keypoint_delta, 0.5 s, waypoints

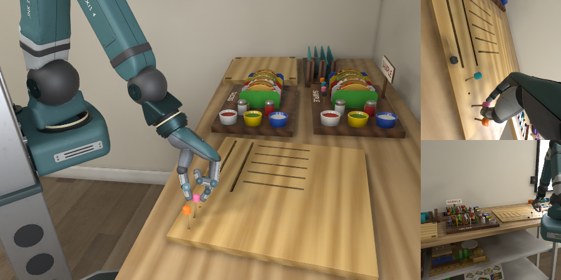R -52 426 578, -14 90 -42, 99 17 4, 5, tips 15 32 124, 16 59 125, 7 43 72. Base. Camera 495, -3 46 89, 100 6 0

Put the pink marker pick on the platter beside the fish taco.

R505470503506500499496499499t500503499i500497499m500500500 B500500500
